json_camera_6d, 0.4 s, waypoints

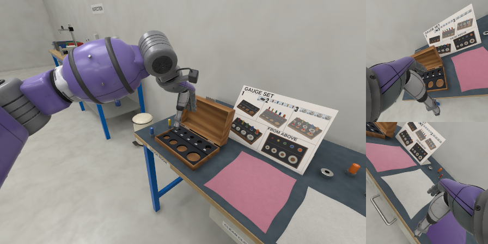R 440 334 269, 0 85 52, 43 -47 77, 96, tips 15 -12 123, 21 106 124, 4 106 125, -13 107 122. L 7 -19 517, 0 85 52, -44 47 -77, 96, tips 15 12 123, 21 -106 124, 4 -106 125, -13 -107 122. Base. Head 26 31. Camera 1394, 0 -85 -52
{"right": {"position": [0.440, 0.334, 0.269], "rotation": [-0.901, -0.226, 0.370, 0.434, -0.470, 0.769], "gripper": 0.096, "thumb": [0.015, -0.012, 0.123], "index": [0.021, 0.106, 0.124], "middle": [0.004, 0.106, 0.125], "ring": [-0.013, 0.107, 0.122]}, "left": {"position": [0.007, -0.019, 0.517], "rotation": [0.900, 0.226, -0.373, -0.436, 0.469, -0.768], "gripper": 0.096, "thumb": [0.015, 0.012, 0.123], "index": [0.021, -0.106, 0.124], "middle": [0.004, -0.106, 0.125], "ring": [-0.013, -0.107, 0.122]}, "base": [0.000, 0.000, 0.000], "head": [0.449, 0.548]}

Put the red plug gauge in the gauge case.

{"right": {"position": [0.438, 0.303, 0.269], "rotation": [-0.901, -0.226, 0.370, 0.434, -0.470, 0.769], "gripper": 0.096, "thumb": [0.015, -0.012, 0.123], "index": [0.021, 0.106, 0.124], "middle": [0.004, 0.106, 0.125], "ring": [-0.013, 0.107, 0.122]}, "left": {"position": [-0.066, -0.049, 0.550], "rotation": [0.901, 0.226, -0.371, -0.434, 0.470, -0.769], "gripper": 0.096, "thumb": [0.015, 0.012, 0.123], "index": [0.021, -0.106, 0.124], "middle": [0.004, -0.106, 0.125], "ring": [-0.013, -0.107, 0.122]}, "base": [0.000, 0.000, 0.000], "head": [0.449, 0.549]}
